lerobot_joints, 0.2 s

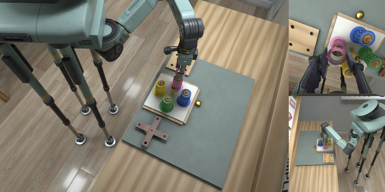R joints -48 114 64 119 57 99 106, 563 -118 1023, 0 1 -100, -8 -100 -1, 43. Torso joints 618. Base. Camera 419 -686 1819, -2 48 -88, 100 3 0
{"j1.pos": -48.4, "j2.pos": 113.7, "j3.pos": 64.2, "j4.pos": 119.1, "j5.pos": 56.8, "j6.pos": 99.0, "j7.pos": 106.1, "grip.pos": 36, "t1.pos": 617.6, "forward.pos": 0.0, "left.pos": 0.0, "turn_left.pos": 0.0}

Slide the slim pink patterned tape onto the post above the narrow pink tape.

{"j1.pos": -48.1, "j2.pos": 112.3, "j3.pos": 66.0, "j4.pos": 121.5, "j5.pos": 58.3, "j6.pos": 97.0, "j7.pos": 104.7, "grip.pos": 33, "t1.pos": 617.6, "forward.pos": 0.2, "left.pos": 0.0, "turn_left.pos": 0.0}
